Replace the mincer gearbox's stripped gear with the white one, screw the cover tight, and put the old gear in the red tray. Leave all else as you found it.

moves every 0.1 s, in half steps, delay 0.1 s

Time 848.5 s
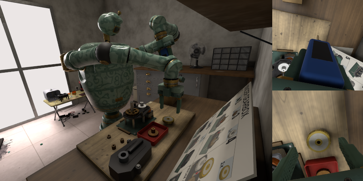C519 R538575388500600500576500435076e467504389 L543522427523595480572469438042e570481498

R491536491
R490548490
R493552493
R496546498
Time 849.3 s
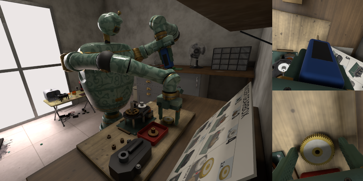C519 R536590386500600500576500435076e467513388 L543522427523595480572469438042e570481498

R498498501497500500460
R498498501497500500460
R498498501500500500460
R498498501500500500490
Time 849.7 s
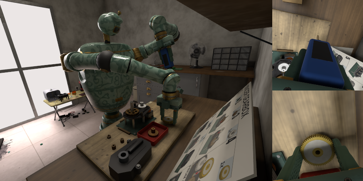C519 R536590386500600499576499435054e467513388 L543522427523595480572469438042e570481498

R500494500500500500490
R500472500500500500490
R498446501
R498428501
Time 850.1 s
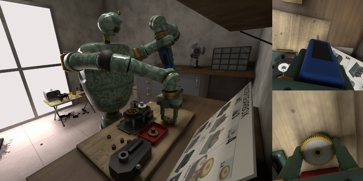C519 R536588386500600499576499435054e467511388 L543522427523595480572469438042e570481498

R498418501
R491414501e488444497
R479418505e480436492
R449438512
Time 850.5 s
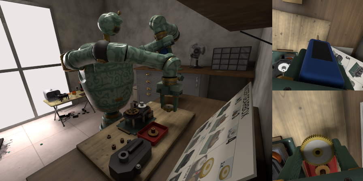C519 R536571386500600499576499435054e464500387 L543522427523595480572469438042e570481498

R421464517
R405484519
R399498521
R402502521e432458470
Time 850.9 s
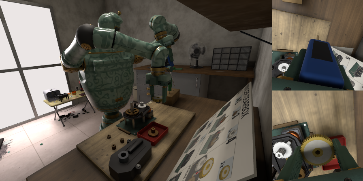C519 R521562389501600498576498435054e452486379 L543522427523595480572469438042e570481498

R406502521e441452486
R424502518e453456497
R445502512e470468502
R470502507e485482503
